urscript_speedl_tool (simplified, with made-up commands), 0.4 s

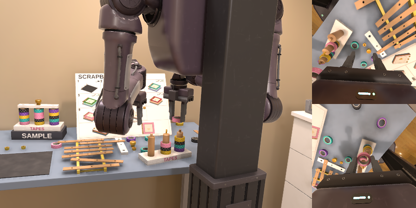R 95 321 1142, 1 100 0, 79 0 -61, 40. L -80 339 1149, 7 99 12, -88 0 47, 53. Base. Camera 472, 1 23 97, 100 -4 0

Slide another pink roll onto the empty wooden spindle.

right: speedl(in_tool([-0.209, -0.062, -0.016, 0.00, 0.00, 0.00]), a=5)
right: rq_move(172)
left: speedl(in_tool([0.099, 0.216, 0.043, 0.00, 0.03, 0.00]), a=5)
left: rq_move(131)
set_base([0.000, 0.000, 0.000])
